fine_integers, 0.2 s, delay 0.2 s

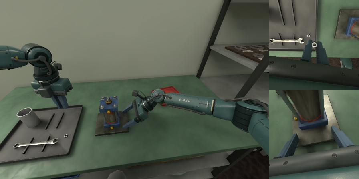R 493 -12 29, 0 79 -62, 100 -1 0, 85. L 483 236 165, -1 1 -100, -22 -98 0, 13. Base. Camera 113 -11 502, 79 -10 -61, -13 -99 0
49331,-1169,2921,-16864,-16758,-8200,8516,48273,23630,16530,-31164,3411,217,1260,0,0,0

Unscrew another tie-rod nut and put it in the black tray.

49132,-1400,1545,-17029,-16868,-7884,8516,48514,26482,5550,-28463,13261,218,952,1,-4,-1
